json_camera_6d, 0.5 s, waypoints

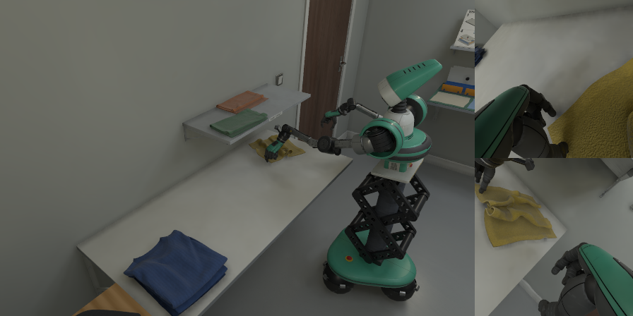R 597 -206 2240, -9 81 58, -90 -31 30, 28, tips 15 17 125, 15 76 125, 6 44 74, -10 40 66, -21 39 60. L 218 7 2162, 2 84 54, 89 -26 37, 27, tips 14 -18 124, 15 -76 126, 6 -44 75, -10 -40 66, -22 -39 60. Base. Camera 1170, -2 -85 -53
{"right": {"position": [0.597, -0.206, 2.240], "rotation": [-0.422, 0.495, -0.760, -0.902, -0.314, 0.296], "gripper": 0.028, "thumb": [0.015, 0.017, 0.125], "index": [0.015, 0.076, 0.125], "middle": [0.006, 0.044, 0.074], "ring": [-0.010, 0.040, 0.066], "little": [-0.021, 0.039, 0.060]}, "left": {"position": [0.218, 0.007, 2.162], "rotation": [-0.450, -0.469, 0.760, 0.893, -0.260, 0.369], "gripper": 0.027, "thumb": [0.014, -0.018, 0.124], "index": [0.015, -0.076, 0.126], "middle": [0.006, -0.044, 0.075], "ring": [-0.010, -0.040, 0.066], "little": [-0.022, -0.039, 0.060]}, "base": [0.000, 0.000, 0.000]}

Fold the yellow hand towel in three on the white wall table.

{"right": {"position": [0.596, -0.206, 2.240], "rotation": [-0.422, 0.495, -0.760, -0.902, -0.314, 0.296], "gripper": 0.027, "thumb": [0.015, 0.017, 0.125], "index": [0.015, 0.076, 0.125], "middle": [0.006, 0.044, 0.074], "ring": [-0.010, 0.040, 0.066], "little": [-0.022, 0.039, 0.059]}, "left": {"position": [0.221, 0.010, 2.164], "rotation": [-0.451, -0.467, 0.760, 0.892, -0.258, 0.371], "gripper": 0.015, "thumb": [0.015, -0.024, 0.124], "index": [0.015, -0.065, 0.126], "middle": [0.006, -0.044, 0.075], "ring": [-0.010, -0.041, 0.066], "little": [-0.021, -0.039, 0.060]}, "base": [0.000, 0.000, 0.000]}
